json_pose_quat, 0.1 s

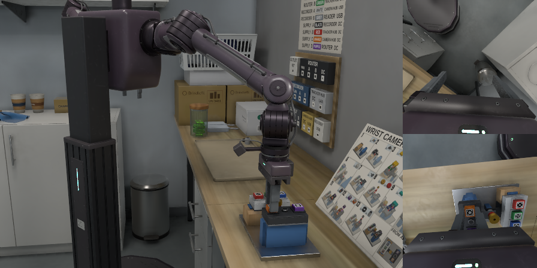R -64 -731 870, 0 1 -100, 64 77 0, 23. L 410 421 976, 0 0 -100, 0 100 0, 110. Base. Camera -879 -1234 1284, 72 65 -24, 67 -74 0
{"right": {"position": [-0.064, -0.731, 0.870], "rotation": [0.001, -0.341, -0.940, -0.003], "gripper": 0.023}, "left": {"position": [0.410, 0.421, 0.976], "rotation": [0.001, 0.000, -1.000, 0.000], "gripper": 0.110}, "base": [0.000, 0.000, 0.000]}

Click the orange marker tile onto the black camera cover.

{"right": {"position": [-0.063, -0.731, 0.866], "gripper": 0.000}, "left": {"position": [0.410, 0.421, 0.975], "rotation": [0.001, 0.000, -1.000, 0.001]}}
